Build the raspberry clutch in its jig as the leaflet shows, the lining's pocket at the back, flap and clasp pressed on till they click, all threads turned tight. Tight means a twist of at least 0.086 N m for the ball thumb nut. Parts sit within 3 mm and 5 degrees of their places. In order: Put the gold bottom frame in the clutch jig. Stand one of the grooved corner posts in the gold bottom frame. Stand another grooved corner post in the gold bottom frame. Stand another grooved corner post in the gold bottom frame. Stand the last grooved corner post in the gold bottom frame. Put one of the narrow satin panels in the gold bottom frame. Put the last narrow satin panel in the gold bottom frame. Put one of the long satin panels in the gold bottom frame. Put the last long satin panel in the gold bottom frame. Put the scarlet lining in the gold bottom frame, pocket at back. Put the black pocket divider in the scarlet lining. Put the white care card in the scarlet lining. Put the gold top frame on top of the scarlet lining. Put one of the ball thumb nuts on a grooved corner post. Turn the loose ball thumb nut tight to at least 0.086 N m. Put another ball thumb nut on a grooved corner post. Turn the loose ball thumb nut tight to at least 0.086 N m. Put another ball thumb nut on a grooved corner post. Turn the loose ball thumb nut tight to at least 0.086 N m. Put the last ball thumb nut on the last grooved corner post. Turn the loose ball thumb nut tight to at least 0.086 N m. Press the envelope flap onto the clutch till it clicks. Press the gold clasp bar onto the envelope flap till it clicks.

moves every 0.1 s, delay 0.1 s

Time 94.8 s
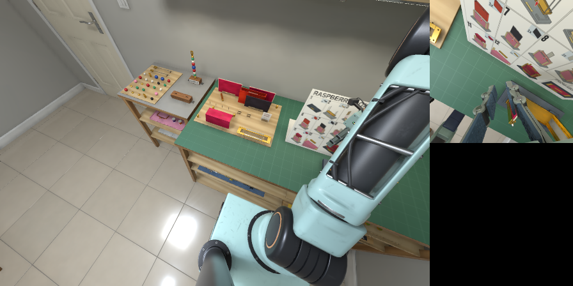C559 R640644341500600500592500540023e576525303

B500506500
B500510500
B500513500
B500517500
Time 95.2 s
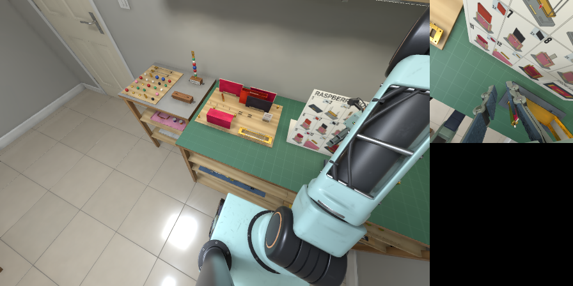C559 R640644341500600500592500540023e576525303

B500520500
B500522500
B500525500
B500528499
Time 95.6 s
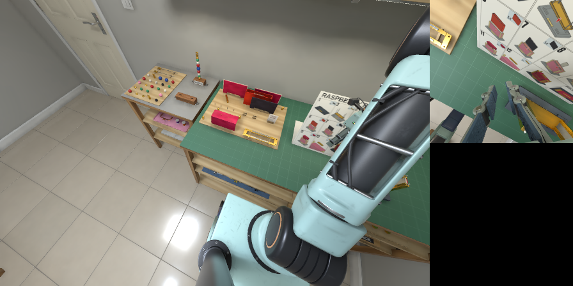C559 R640644341500600500592500540023e575525304

B500530499
B500532500
B500534500
B500535500
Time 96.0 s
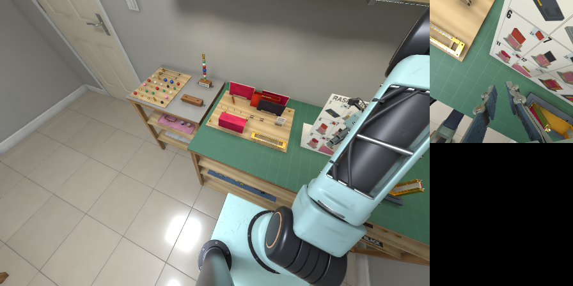C559 R640644341500600500592500540023e576525303

B500537500
B500537500
B500538499
B500539499
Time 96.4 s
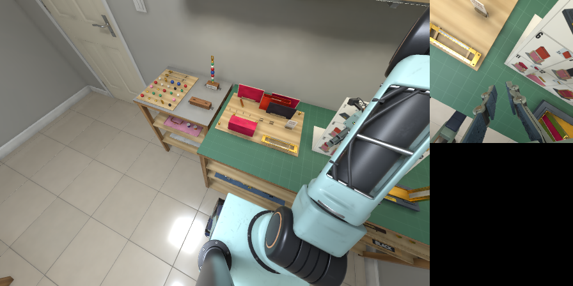C559 R640644341500600500592500540023e576525303

B500539500
B500539500
B501539500
B501537500
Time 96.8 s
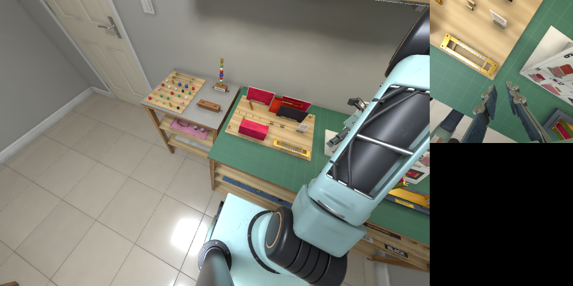C559 R640644341500600500592500540023e576525303

B500536500
B500535500
B500534499
B500532499
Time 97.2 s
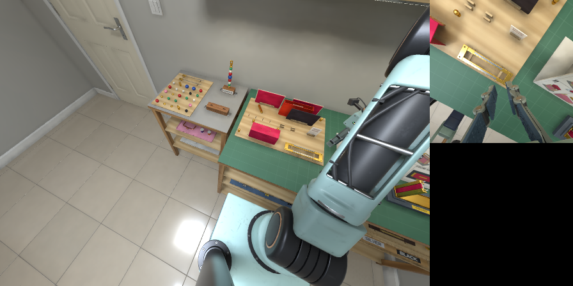C559 R640644341500600500592500540023e576525303

B500529500
B500527500
B500525500
B500522500
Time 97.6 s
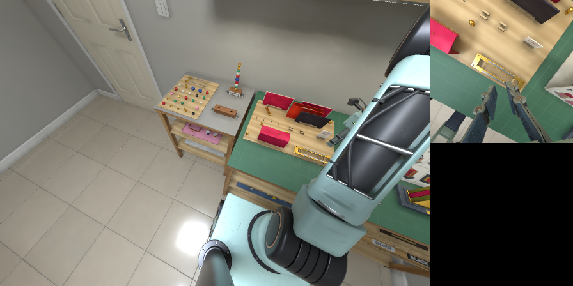C559 R640644341500600500592500540023e576525303

B500518500
B500515500
B500512500
B500509500
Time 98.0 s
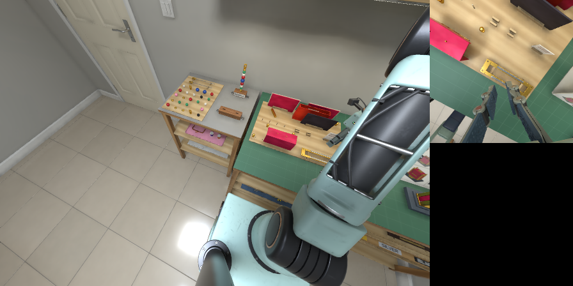C559 R640644341500600500592500540023e576525303

B500505500
hold
hold
R498500509501498500500
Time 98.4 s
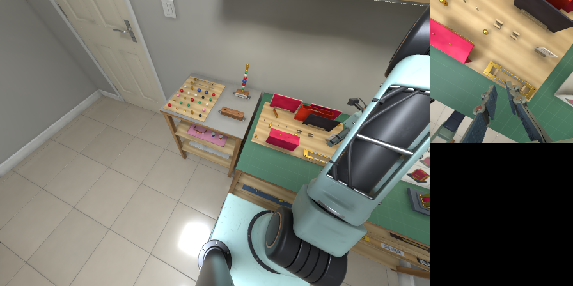C559 R640644341500600500592500540023e576525303

R494499520502495499500
R490498534502492498500
R488498545503489498500
R485498554504487498500
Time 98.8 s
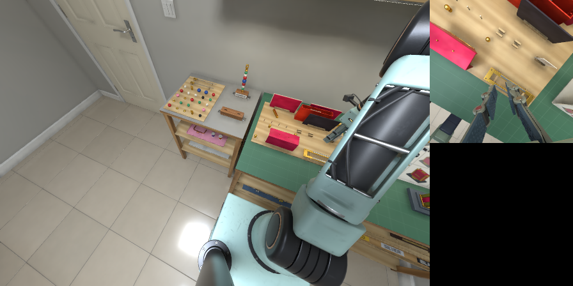C559 R638643349501600502589498546023e575526305

R484498558505485497500
R484497560505485496500
R484497559505486496500
R485497559505486496500
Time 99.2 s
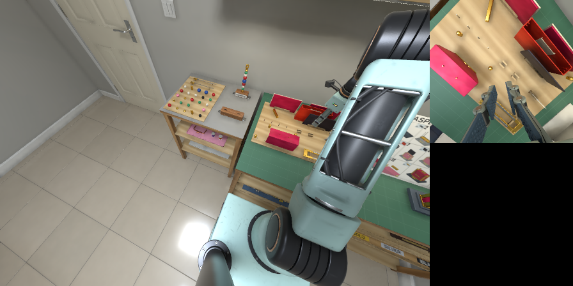C559 R631642374504600508577492563023e573532312

R485497558505486496500
R484497560505486496500
R484498559505486495500
R484498559504485495500
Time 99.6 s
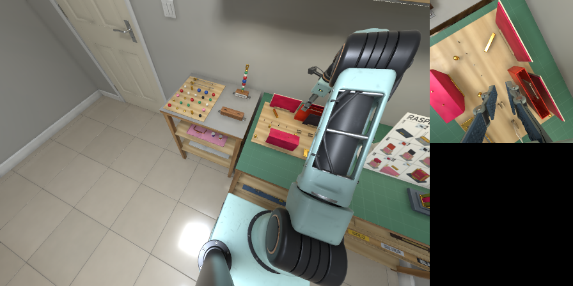C559 R624641399507599515562484577023e571542320

R485498558504486495500
R488504550504488496500
R490510540504490496500
R495517523
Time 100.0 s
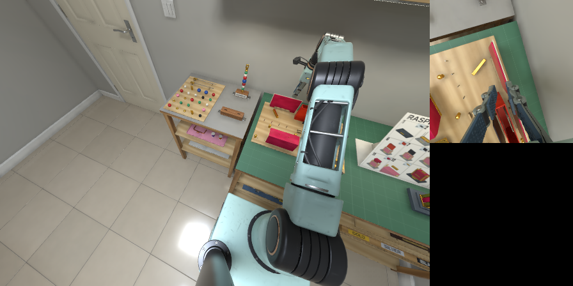C559 R616642425510597522541476588023e573566331

R499518508
R501511501
hold
hold
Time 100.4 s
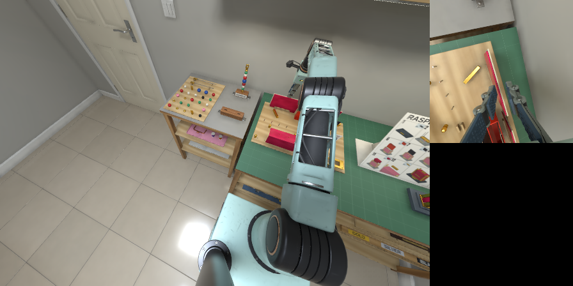C559 R616647429511597524539474588023e573570332

hold
R500509500
R499518499
R499522499
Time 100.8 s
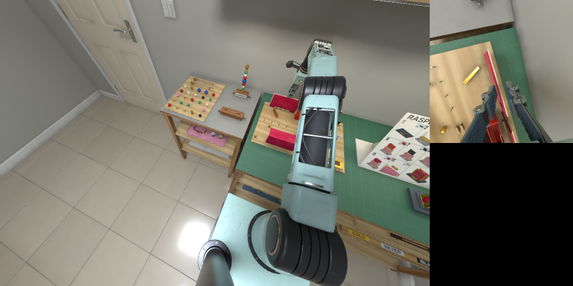C559 R616649429511596524539473588023e573569332

R499519499
R498511496499500500500
R497503493497500501500
R498498495
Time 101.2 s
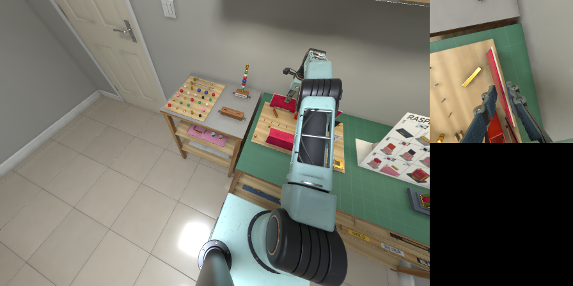C559 R615657428510597523539475589023e572571333

hold
hold
R500500500500500500477
hold
